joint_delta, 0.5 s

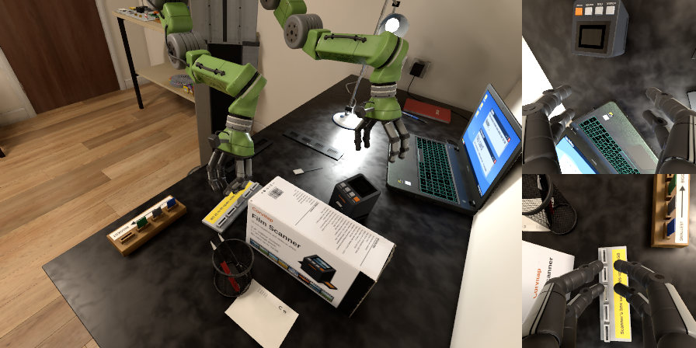R joints -29 15 11 73 127 101 -51, 583 -29 834, 40 -21 -89, -65 -75 -11, 13, tips 18 -15 146, 18 14 147, -18 14 147, -18 -15 147. L joints 24 -20 69 53 30 -98 24, 523 400 894, 31 15 -94, -90 -29 -34, 100, tips 18 58 146, 18 -58 147, -18 -58 147, -18 58 147. Torso joints 759. Base. Camera 1058 -51 1303, -73 17 -66, 15 99 8

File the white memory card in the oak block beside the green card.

R469515477471515453558501t500500500i500500500m500500500r500500500 L500500500500500500500501t500500500i500500500m500499500r500500500 B500500500
